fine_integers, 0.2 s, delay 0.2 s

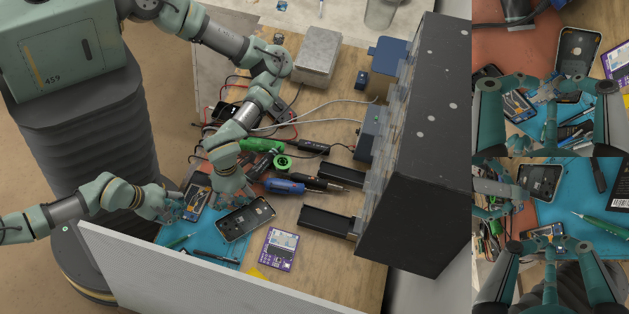R 359 130 61, 10 66 -74, -11 -73 -67, 8, tips 0 -12 146, 10 6 147, -10 6 147. L 399 270 52, 9 8 -99, 74 66 12, 38, tips 0 24 130, 26 -11 132, -26 -12 132. Base. Camera 1015 -79 1259, -50 29 -82, 48 87 1
35883,12975,6100,-23984,1819,-704,795,0,-1193,14620,1026,594,14659,-1040,626,14676,39928,27033,5221,12577,28229,1755,3805,0,2387,12985,2607,-1145,13154,-2623,-1172,13165,0,0,0

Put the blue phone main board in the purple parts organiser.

35845,12958,6111,-23984,1817,-706,819,0,-1169,14611,1001,565,14643,-996,621,14604,48589,30702,5249,12432,28374,1416,2306,0,2410,13025,1713,-957,12825,-1681,-981,12843,6,-9,-4
